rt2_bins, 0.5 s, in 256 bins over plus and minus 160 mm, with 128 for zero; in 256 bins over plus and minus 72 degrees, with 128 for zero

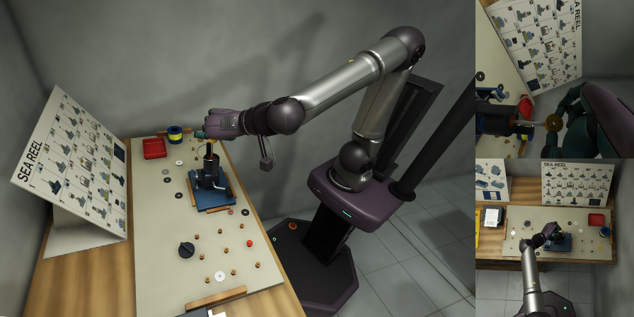R 491 -233 1084, -22 -68 -70, 90 -42 13, 11, tips 18 28 106, 18 64 108, 7 45 63, -10 42 56, -22 42 51. Base. Camera 809 232 1484, -52 -57 -64, -79 61 9

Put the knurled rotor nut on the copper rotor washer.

0 128 129 127 162 118 131 255 128 128 128 128 128 128 128 128 128 128 128 128 128 128 128 128 128 128
